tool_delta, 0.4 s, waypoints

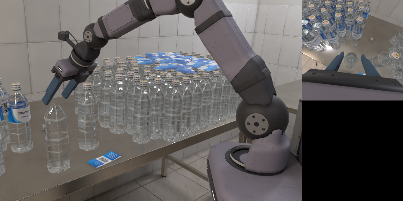R -297 296 920, -55 77 33, 51 0 86, 70. Camera 562, 1 31 95, 100 -4 0

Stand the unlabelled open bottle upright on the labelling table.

R500500432500500500500
